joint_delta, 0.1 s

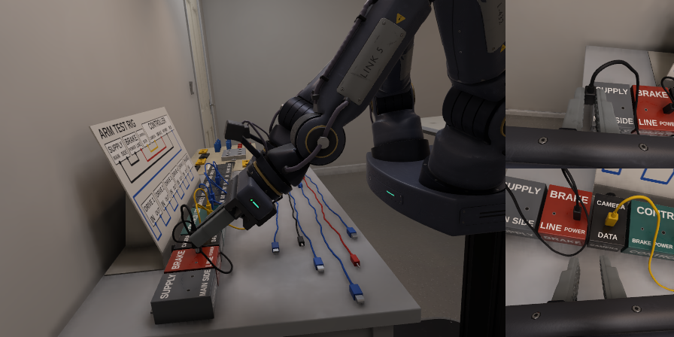R joints -71 74 -42 81 -3 24 40, 537 161 119, 61 0 -79, 20 -97 16, 24. L joints 18 31 -5 108 -31 -19 3, 595 355 161, 82 -1 -57, -1 -100 0, 12. Torso joints 536. Base. Camera 505 812 371, 0 -97 -25, -99 2 -10

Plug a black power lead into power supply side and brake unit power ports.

R558421544571455508379500 L481504486507521491488488 B500500500
